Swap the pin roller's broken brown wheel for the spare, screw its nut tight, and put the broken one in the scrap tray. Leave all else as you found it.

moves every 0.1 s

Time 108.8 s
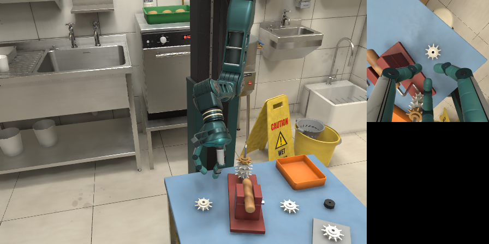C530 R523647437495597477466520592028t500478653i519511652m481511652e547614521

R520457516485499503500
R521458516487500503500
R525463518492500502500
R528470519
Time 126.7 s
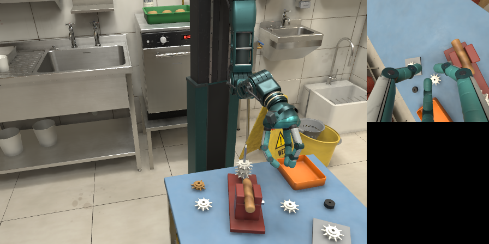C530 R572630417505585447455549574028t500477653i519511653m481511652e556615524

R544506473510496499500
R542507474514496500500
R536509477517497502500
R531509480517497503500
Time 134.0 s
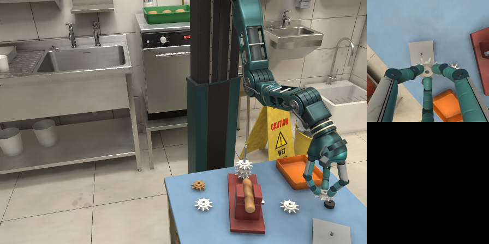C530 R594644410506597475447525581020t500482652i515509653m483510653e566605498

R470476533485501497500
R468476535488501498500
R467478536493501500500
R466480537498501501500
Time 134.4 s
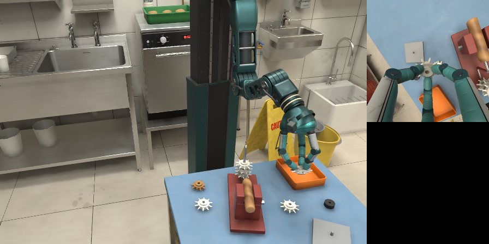C530 R580633425508591460449538577020t500482652i515509653m483510653e559614519

R465483537502501502500
R465485536505501503500
R465487536509501504500
R465490536514501504500
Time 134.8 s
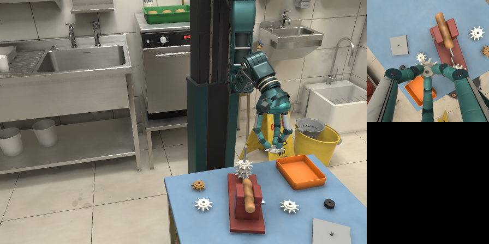C530 R565627441503595468449529581020t500482652i515509653m483510653e556616527

R468493533517501503500
R471496529519501503500
R475501524518501502500
R479505519516501502500
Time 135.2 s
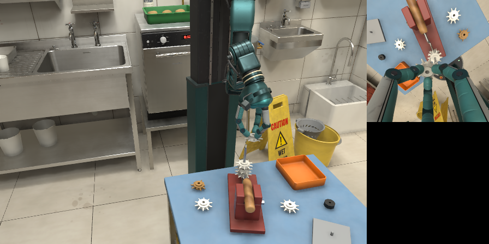C530 R554626453501599490449509586020t500482652i515509653m483510653e553615522

R487510513511500501500
R494515506505500501500
R498512502
R500505501
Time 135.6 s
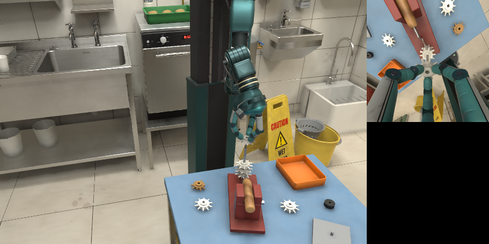C530 R551631457499600500449500586020t500482652i515509653m483510653e552615522

hold
hold
hold
hold
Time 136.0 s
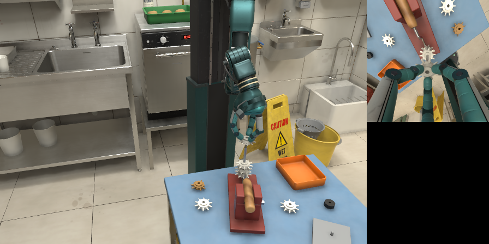C530 R551632457499600500449500586020t500482652i515509653m483510653e552615522

R500504500
R500508500
R500509501
R500508500
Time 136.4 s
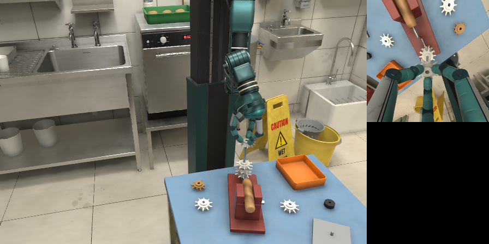C530 R551635457499600500449500586020t500482652i515509653m483510653e553615524

R499508500
R499507500
R500504500
hold
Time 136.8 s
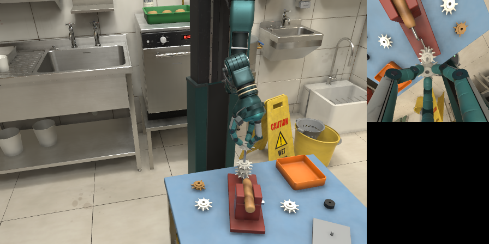C530 R551637457499600500449500586020t500482652i515509653m483510653e553616526

hold
hold
R500510500
R500520500
R500524500
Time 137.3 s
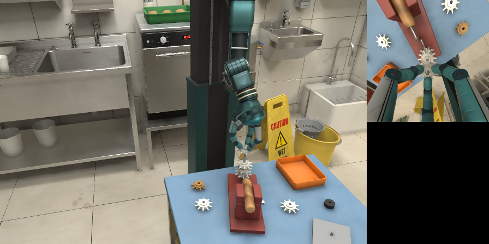C530 R551641457499600500449499586020t500482652i515509653m483510653e553616528

R500524500
R500521501
R500516500
R500509500
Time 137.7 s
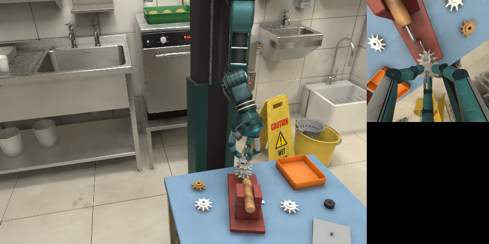C530 R551650457499600500449500586020t500482652i515509653m483510653e554616532

hold
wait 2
Rt500507497i491495495m510494495
Rt500502499i496498497m505497497
Rt500497500i502501499m500500499
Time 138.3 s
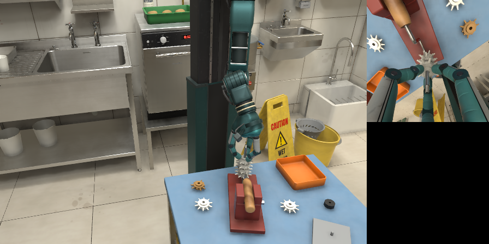C530 R551651457499600500449500586020t500482652i516509652m483510653e554616532

Rt500495501i504502500m498501500
Rt500495500i504502500
Rm497502500
R500495500
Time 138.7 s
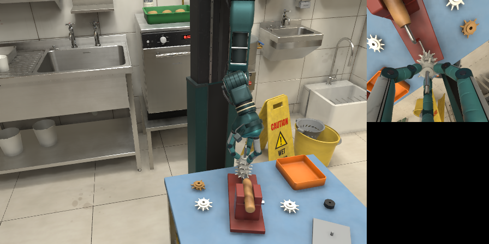C530 R551651457499600500449500586028t500477652i519511652m481511652e554617532

R500485500t500501500
R500475500t500501500
R500469500m501500500
R500466499
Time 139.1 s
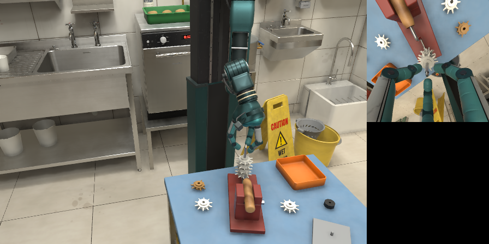C530 R551642457499600500449500586029t500478652i519511652m480512652e554616529

R499466499499500500500
R495473497495501500500
R489483492490502502500
R484491489486502503500
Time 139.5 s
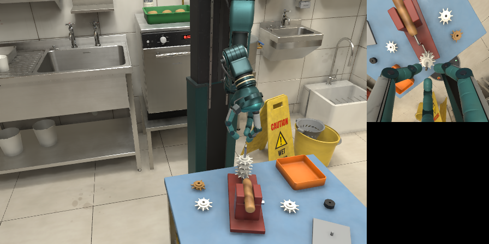C530 R547629454497599489451509587028t500478652i519511652m481511652e552615525

R482496489484502503500
R481499488483503503500
R479502486483503503500
R476508483487504502500
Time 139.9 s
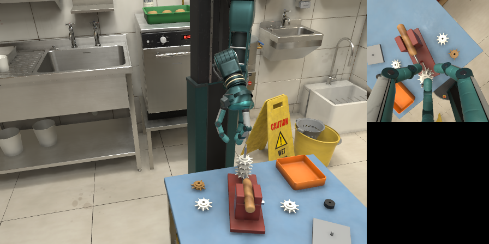C530 R539629448493594468453525585028t500478652i519511652m481511652e553617533

R472517480492505501500
R471527479499504500500
R473534479507504498500
R475536480513504497500
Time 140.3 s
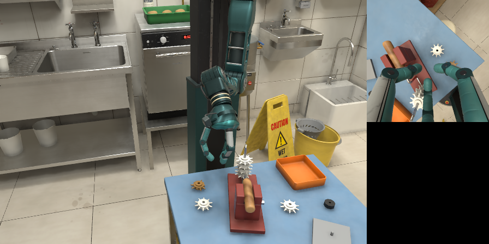C530 R526642439492595469460525588028t500478652i519511652m481511652e551616529

R478536482516504496500
R481534485516503495500
R483532486515503496500
R486527489513502497500
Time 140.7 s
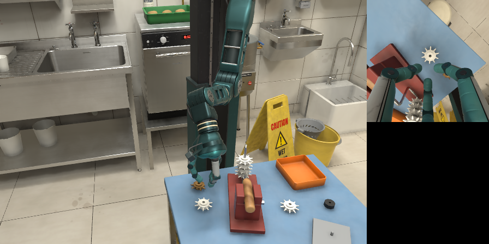C530 R518657433498600493465506594028t500478652i519511652m481511652e543612514

R490519492509501498500
R493511495505501499500
R497505498502501499500
hold
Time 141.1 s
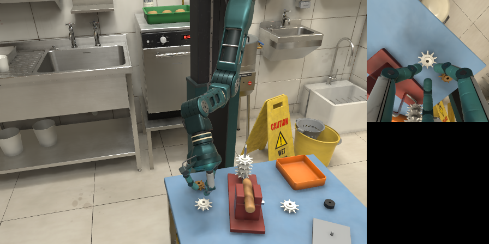C530 R515661431500600500466500594028t500478652i519511652m481511652e539608506

hold
hold
R501511500
R501522500
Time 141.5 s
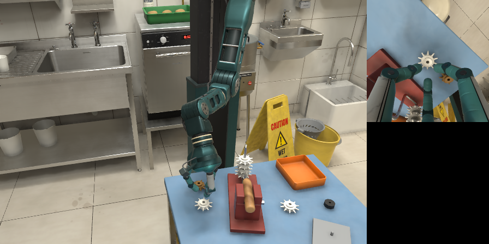C530 R515664431500600500467500594028t500478652i519511652m481511652e539608507

R501527500
R500526500
R500520500
R500513500
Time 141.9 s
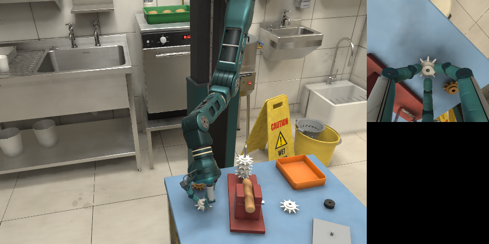C530 R516674431500600500467500594028t500478652i519511652m481511652e539608506

R500506500
R500502500
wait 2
Rt500502500i498499500m502499500
Rt500504500i496498500m504498500
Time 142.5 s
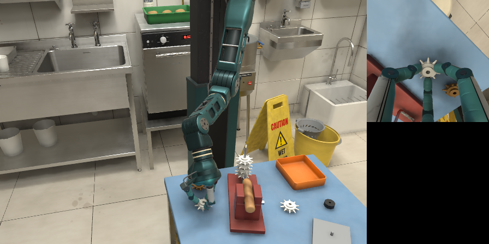C530 R516675431500600500467500594027t500478652i519511652m481511652e539608506

Rt500504500
Rt500504500i496498500m504498500
Rt500504500i496498500m504498500
Rt500501500i498499499m502499499
Rt500504498i494496497m506496497
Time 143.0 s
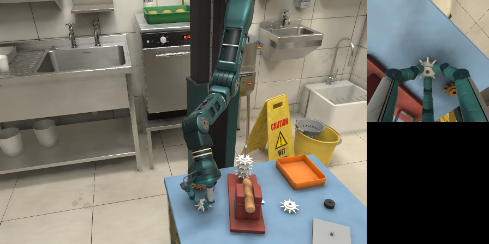C530 R516675431500600500467500594021t500482653i517510653m483510653e539608506

Rt500507496i490494494m510494494
hold
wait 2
R500490500
R500478500
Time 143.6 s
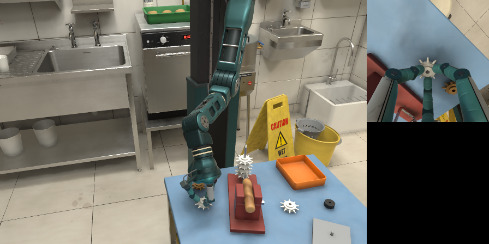C530 R515672431500600500466500594020t500483652i517510653m483510653e539608507

R502469502498500501500
R506465505495500501500
R513461510490500502500
R518459515485500504500
